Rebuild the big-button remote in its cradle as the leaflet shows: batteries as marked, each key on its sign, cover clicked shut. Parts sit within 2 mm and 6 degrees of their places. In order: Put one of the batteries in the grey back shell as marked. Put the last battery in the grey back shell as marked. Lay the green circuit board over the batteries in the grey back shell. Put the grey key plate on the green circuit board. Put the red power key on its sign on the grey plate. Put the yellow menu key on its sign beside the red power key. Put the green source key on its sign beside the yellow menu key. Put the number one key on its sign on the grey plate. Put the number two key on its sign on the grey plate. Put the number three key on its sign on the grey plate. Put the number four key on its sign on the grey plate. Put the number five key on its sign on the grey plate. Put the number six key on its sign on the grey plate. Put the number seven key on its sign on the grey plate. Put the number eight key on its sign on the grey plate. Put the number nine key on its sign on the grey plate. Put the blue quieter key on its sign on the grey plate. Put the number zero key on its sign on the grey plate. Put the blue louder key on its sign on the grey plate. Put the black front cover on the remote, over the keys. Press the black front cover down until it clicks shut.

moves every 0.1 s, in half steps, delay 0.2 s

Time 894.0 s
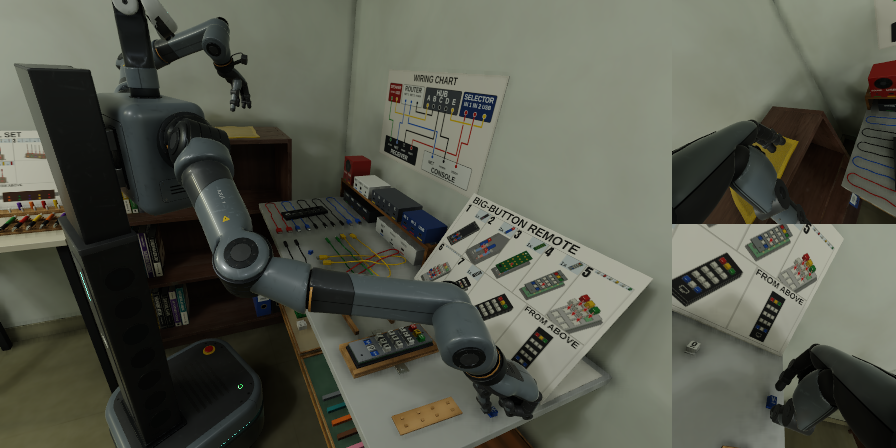C526 R578629342508600503600492502009t516529624i525564625m506544575r487540566e465574363 L413534558501600500484500401096t517513622i529394623m506393625r482393621e326507557

R500528500t501504500i500496500
R501520502t500506500i499494500
Rt500505500i500493500
Rt500505500i500493500
Rt500502499i500496498
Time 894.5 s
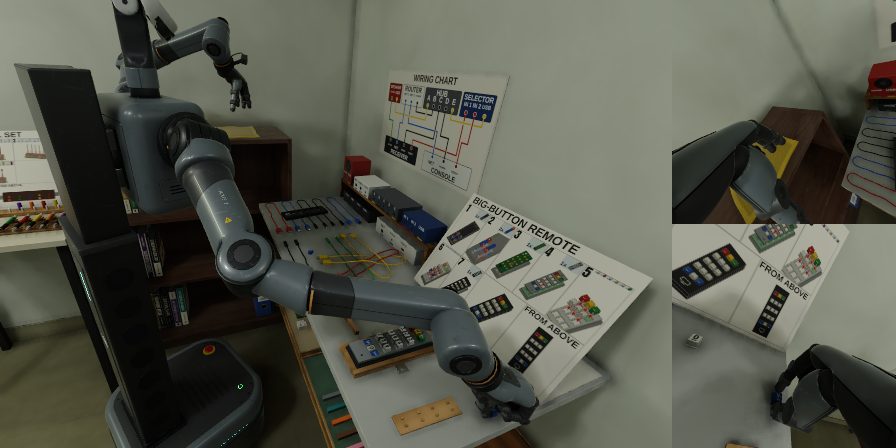C526 R578633342508600503600492502003t517533624i525560626m506544575r487540566e466575364 L414534558501600500484500401096t517513622i529394623m506393625r482393621e326507557

Ri500497498m500500498r500500499
hold
Rm500500498r500500498
hold
hold
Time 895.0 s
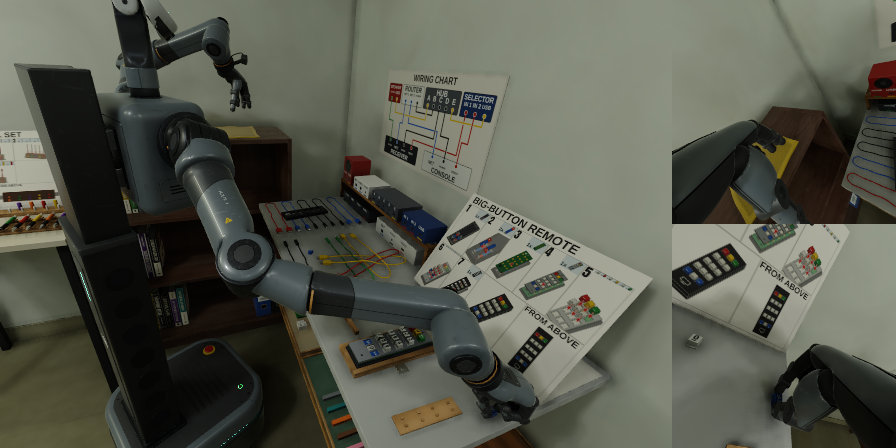C526 R578633342508600503600492502002t516533624i524558625m506544573r487540565e466575364 L414534558501600500484500401096t517513622i529394623m506393625r482393621e326507557

R500494500
R498482501
R496456501
R485438507
R457450527
